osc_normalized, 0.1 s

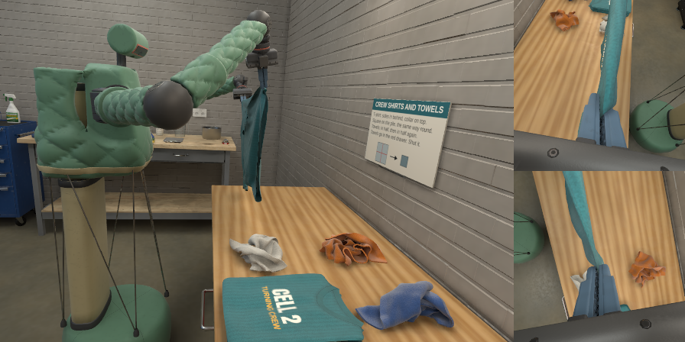R 646 -316 1419, 20 30 -93, 98 -1 21, 2. L 649 325 1316, 7 -77 -64, -99 0 -11, 2. Base. Camera 443 -1503 1387, 16 96 -24, 99 -15 7

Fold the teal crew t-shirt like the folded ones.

[-0.027, -0.005, 0.014, 0.000, 0.000, 0.000, 0.95, -0.021, -0.001, 0.015, 0.000, 0.000, 0.000, 1.00, 0.000, 0.000, 0.000]
